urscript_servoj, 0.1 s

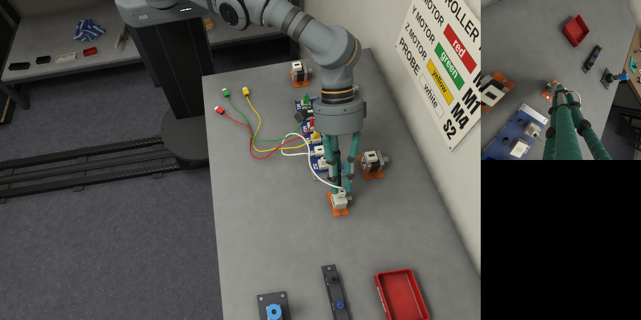R joints -25 -18 79 23 -48 63 -51, 765 415 71, 60 -2 -80, 80 0 60, 19. Torso joints 776. Camera 1068 222 774, -51 -3 -86, 13 99 -11
servoj([-0.4293, -0.3161, 1.3813, 0.4058, -0.8457, 1.1004, -0.8816])
rq_move(218)
set_torso([0.776])

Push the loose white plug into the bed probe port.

servoj([-0.4335, -0.3104, 1.3931, 0.4015, -0.8446, 1.0918, -0.8761])
rq_move(242)
